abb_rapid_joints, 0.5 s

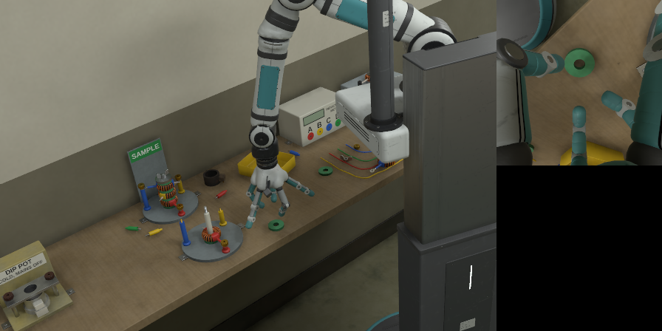R joints -69 53 114 1 13 52, 217 410 70, 0 0 -100, 96 29 0, 58, tips 0 -39 141, 108 -35 133, 21 29 137, -21 29 137, -113 -36 130. Torso joints 877. Base. Camera -1180 730 1078, 84 -16 -51, -27 -95 -14
MoveAbsJ [-68.9,52.7,113.8,0.6,13.4,51.5], vmax, fine, tool0;
g_MoveTo 57.7;
Set_thumb [0.0,-39.0,141.5];
Set_index [108.5,-35.2,133.1];
Set_middle [21.1,28.9,137.4];
Set_ring [-21.1,29.0,137.5];
Set_little [-112.5,-36.2,129.5];
Set_torso [876.8];
Set_base [0.0,0.0,0.0];

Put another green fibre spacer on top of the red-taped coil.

MoveAbsJ [-68.8,53.6,113.4,0.6,12.9,50.2], vmax, fine, tool0;
g_MoveTo 56.8;
Set_thumb [0.0,-36.2,138.3];
Set_index [110.4,-36.0,131.2];
Set_middle [21.1,28.9,137.7];
Set_ring [-21.2,29.1,137.3];
Set_little [-112.9,-36.2,129.3];
Set_base [-0.1,-0.1,0.0];
